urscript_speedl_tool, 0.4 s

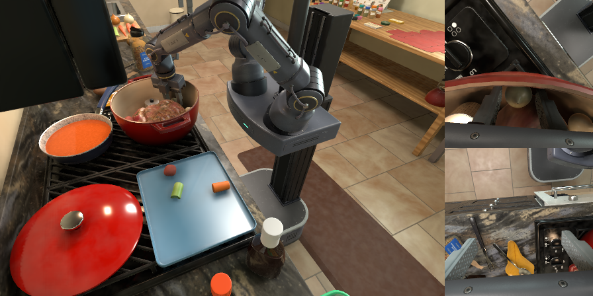R -149 273 1121, 0 100 0, 40 0 -92, 110. L -188 530 834, 6 98 16, 93 0 -37, 43. Base. Camera 575, 0 68 73, 100 0 0

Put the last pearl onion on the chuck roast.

speedl(in_tool([0.000, 0.000, 0.000, 0.00, 0.00, 0.00]), a=5) # right
rq_move(0) # right
speedl(in_tool([0.000, 0.008, -0.103, 0.00, -0.01, -0.01]), a=5) # left
rq_move(154) # left
set_base([0.000, 0.000, 0.000])
